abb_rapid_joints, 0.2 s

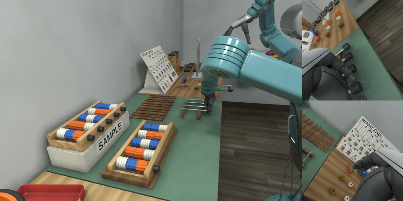R joints 139 60 -56 117 99 -115 57, 440 -282 317, 0 0 -100, 100 0 0, 96, tips 15 -12 123, 21 106 124, 4 106 125. L joints 138 22 -123 111 103 -25 10, 510 -8 28, 0 0 -100, -33 94 0, 18, tips 15 -24 124, 15 -70 125, 6 -44 74. Torso joints 106. Base. Camera 323 878 447, 46 -80 -37, -88 -47 -7
T_ROB_R: MoveAbsJ [138.5,60.2,-56.4,116.5,98.5,-115.5,57.0], vmax, fine, tool0;
T_ROB_R: g_MoveTo 96.0;
T_ROB_R: Set_thumb [15.0,-12.0,123.1];
T_ROB_R: Set_index [21.2,105.6,124.3];
T_ROB_R: Set_middle [4.0,106.3,125.3];
T_ROB_L: MoveAbsJ [138.2,22.2,-123.3,110.6,102.6,-25.4,10.1], vmax, fine, tool0;
T_ROB_L: g_MoveTo 18.3;
T_ROB_L: Set_thumb [15.3,-23.6,124.2];
T_ROB_L: Set_index [15.4,-70.1,125.4];
T_ROB_L: Set_middle [6.5,-43.7,74.2];
Set_torso [106.4];
Set_base [0.0,0.0,0.0];

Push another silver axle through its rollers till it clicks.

T_ROB_R: MoveAbsJ [138.3,60.3,-56.4,116.6,98.5,-115.3,57.0], vmax, fine, tool0;
T_ROB_L: MoveAbsJ [138.1,22.2,-123.3,110.5,102.7,-25.4,10.0], vmax, fine, tool0;
T_ROB_L: g_MoveTo 17.5;
T_ROB_L: Set_thumb [15.3,-24.6,124.2];
T_ROB_L: Set_index [15.3,-68.5,125.4];
T_ROB_L: Set_middle [6.4,-43.2,73.6];
